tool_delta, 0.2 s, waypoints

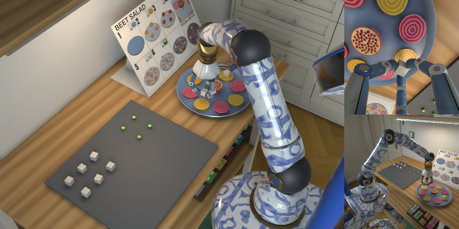R 118 1055 1049, 0 100 -1, -54 -1 -84, 22, tips 0 -18 145, 17 9 146, -17 9 146. Base. Camera 1127, 0 75 66, 100 0 0

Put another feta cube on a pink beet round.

R524450500500500501485t500500500i497499499m504499499 B500500500
